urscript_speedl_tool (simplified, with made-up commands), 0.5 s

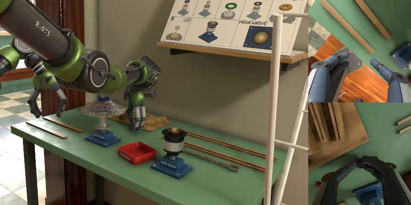R -53 414 1093, 0 100 0, 52 0 -85, 11, tips 0 -13 145, 12 13 146, -12 15 146. L -344 350 1004, 0 100 0, 100 0 5, 50, tips 0 34 145, 12 -33 147, -12 -33 146. Base. Camera 435, 1 28 96, 100 -5 0

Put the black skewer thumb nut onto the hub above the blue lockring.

right: speedl(in_tool([-0.031, 0.093, -0.058, 0.00, 0.00, 0.00]), a=5)
right: rq_move(255)
right: set_thumb([0.000, 0.000, 0.000])
right: set_index([0.000, 0.000, 0.000])
right: set_middle([0.000, 0.000, 0.000])
left: speedl(in_tool([0.000, 0.000, 0.000, 0.00, 0.00, 0.00]), a=5)
left: rq_move(152)
left: set_thumb([0.000, 0.000, 0.000])
left: set_index([0.000, 0.000, 0.000])
left: set_middle([0.000, 0.000, 0.000])
set_base([0.000, 0.000, 0.000])
